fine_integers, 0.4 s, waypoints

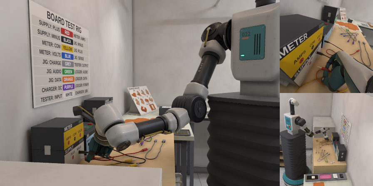R 514 -320 900, 32 -30 -90, -68 -74 0, 0, tips 19 35 106, 19 56 108, 7 45 63, -10 43 56, -22 41 51. Base. Camera 823 428 1198, -57 -82 -8, -82 57 -1
51404,-32024,90007,27133,-10572,6267,13,1862,3511,10618,1894,5550,10791,683,4497,6328,-1036,4306,5626,-2197,4132,5116,0,0,0

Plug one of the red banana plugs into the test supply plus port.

52109,-32761,90007,27130,-10635,6321,72,1890,3916,10424,1963,5128,10503,684,4496,6338,-1045,4316,5589,-2117,4050,5190,-20,-41,-5
